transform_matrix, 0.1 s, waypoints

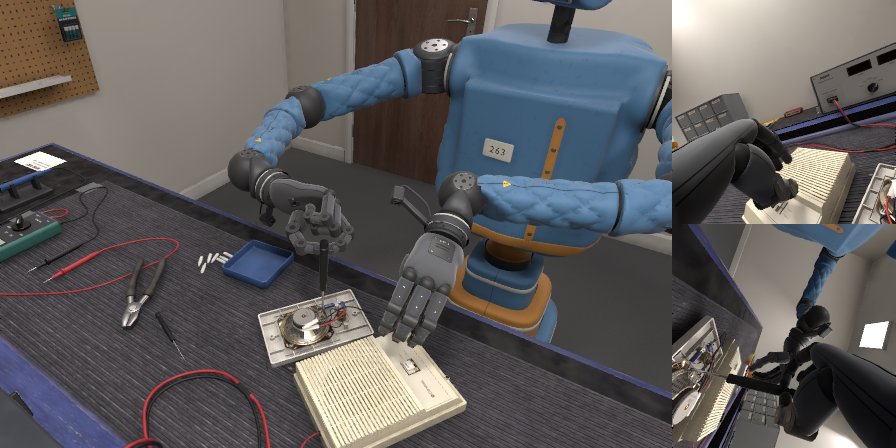R 669 -154 144, 72 64 -28, -60 77 22, 0, tips 17 38 107, 25 60 109, 6 45 63, -14 43 56. L 695 -20 96, 52 -16 -84, -82 -35 -45, 22, tips 17 -27 124, 25 -66 125, 6 -66 125, -14 -67 121. Camera 1105 159 548, -69 -46 -55, -55 83 0
right matrix: -0.353 -0.598 0.719 0.669 -0.007 0.770 0.637 -0.154 -0.936 0.220 -0.276 0.144; gripper: 0.000; thumb: 0.017 0.038 0.107; index: 0.025 0.060 0.109; middle: 0.006 0.045 0.063; ring: -0.014 0.043 0.056
left matrix: 0.225 -0.823 0.522 0.695 -0.923 -0.352 -0.156 -0.020 0.312 -0.447 -0.839 0.096; gripper: 0.022; thumb: 0.017 -0.027 0.124; index: 0.025 -0.066 0.125; middle: 0.006 -0.066 0.125; ring: -0.014 -0.067 0.121

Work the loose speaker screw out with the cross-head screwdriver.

right matrix: -0.358 -0.597 0.718 0.668 -0.017 0.773 0.634 -0.153 -0.933 0.215 -0.287 0.143; gripper: 0.001; thumb: 0.020 0.043 0.105; index: 0.024 0.055 0.107
left matrix: 0.227 -0.824 0.519 0.695 -0.923 -0.353 -0.156 -0.020 0.312 -0.444 -0.840 0.096; ring: -0.015 -0.067 0.121
